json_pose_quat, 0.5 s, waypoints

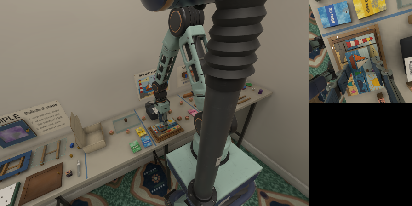R 397 24 872, 0 1 -100, 100 -2 0, 55. Base. Camera -217 312 1519, 76 -30 -58, -44 -89 -11
{"arm": {"position": [0.397, 0.024, 0.872], "rotation": [0.001, -0.713, -0.702, -0.004], "gripper": 0.055}, "base": [0.000, 0.000, 0.000]}

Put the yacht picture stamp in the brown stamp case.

{"arm": {"position": [0.397, 0.024, 0.859], "rotation": [0.000, -0.711, -0.703, -0.001], "gripper": 0.049}}
